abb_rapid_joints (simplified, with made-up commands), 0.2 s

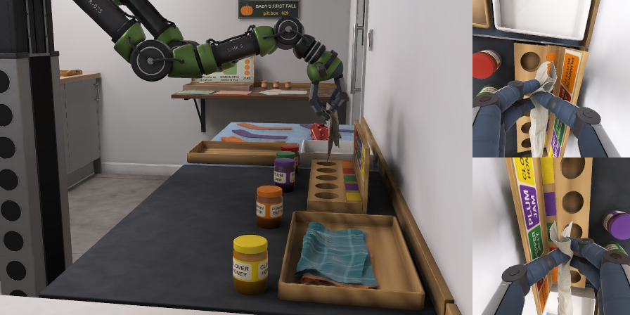R joints -12 37 70 -12 -54 -166, 791 -97 215, 26 0 -97, -97 0 -26, 0, tips 0 11 139, 12 22 145, -12 22 145. L joints -11 37 71 -11 -54 -166, 791 107 215, 26 -1 -97, 97 0 26, 0, tips 0 -10 139, 12 -22 145, -12 -21 145. Torso joints 682. Base. Camera 746 -1494 399, -15 97 -21, 99 15 0
T_ROB_R: MoveAbsJ [-12.0,37.0,70.5,-12.4,-53.5,-165.8], v10, fine, tool0;
T_ROB_R: g_MoveTo 0.0;
T_ROB_R: Set_thumb [0.0,11.2,138.6];
T_ROB_R: Set_index [11.5,21.9,145.3];
T_ROB_R: Set_middle [-11.5,22.2,144.9];
T_ROB_L: MoveAbsJ [-11.2,36.5,71.4,-11.2,-53.6,-166.4], v10, fine, tool0;
T_ROB_L: g_MoveTo 0.0;
T_ROB_L: Set_thumb [0.0,-10.5,139.3];
T_ROB_L: Set_index [11.5,-22.5,144.8];
T_ROB_L: Set_middle [-11.5,-20.5,145.1];
Set_torso [681.9];
Set_base [0.0,0.0,0.0];

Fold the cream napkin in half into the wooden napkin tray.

T_ROB_R: MoveAbsJ [-11.6,36.9,70.6,-11.9,-53.4,-166.2], v80, fine, tool0;
T_ROB_R: g_MoveTo 0.4;
T_ROB_R: Set_thumb [0.0,15.8,135.6];
T_ROB_R: Set_index [11.5,14.6,142.7];
T_ROB_R: Set_middle [-11.5,15.1,142.8];
T_ROB_L: MoveAbsJ [-11.4,36.7,71.1,-11.6,-53.6,-166.2], v80, fine, tool0;
T_ROB_L: Set_thumb [0.0,-15.9,135.7];
T_ROB_L: Set_index [11.5,-17.7,143.6];
T_ROB_L: Set_middle [-11.5,-11.3,142.9];
Set_base [2.3,-16.9,0.0];
